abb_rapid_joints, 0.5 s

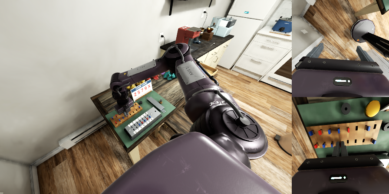R joints 94 40 -117 94 -65 1 144, 490 -211 52, 0 0 -100, -2 -100 0, 4. L joints 155 38 -143 102 -76 44 88, 469 275 366, 0 0 -100, -74 -67 0, 110. Torso joints 838. Base. Head -42 48. Camera 116 -52 658, 50 -45 -74, -67 -75 0
T_ROB_R: MoveAbsJ [94.2,40.0,-117.4,94.0,-65.0,1.2,144.4], vmax, fine, tool0;
T_ROB_R: g_MoveTo 3.8;
T_ROB_L: MoveAbsJ [154.7,37.5,-143.4,102.2,-76.4,44.3,88.4], vmax, fine, tool0;
T_ROB_L: g_MoveTo 110.0;
Set_torso [838.2];
Set_base [0.0,0.0,0.0];
Set_head [-41.8,47.9];

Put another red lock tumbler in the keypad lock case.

T_ROB_R: MoveAbsJ [99.3,45.7,-114.2,105.6,-71.4,1.4,149.6], vmax, fine, tool0;
T_ROB_R: g_MoveTo 0.0;
T_ROB_L: MoveAbsJ [154.4,38.0,-143.3,102.8,-75.9,43.5,89.0], vmax, fine, tool0;
Set_torso [843.5];
Set_base [0.1,-0.1,0.0];
